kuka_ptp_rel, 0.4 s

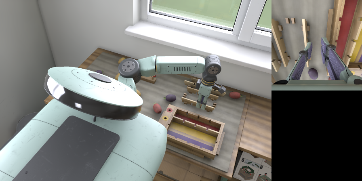R joints -26 108 82 95 71 96 18, 694 -209 80, 0 0 -100, -100 -1 0, 24. Torso joints 561. Base. Camera -219 -288 1014, 64 31 -70, 44 -90 0

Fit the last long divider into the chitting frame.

PTP_REL {A1 8.18, A2 -1.21, A3 4.27, A4 -22.65, A5 4.39, A6 1.79, A7 15.63}
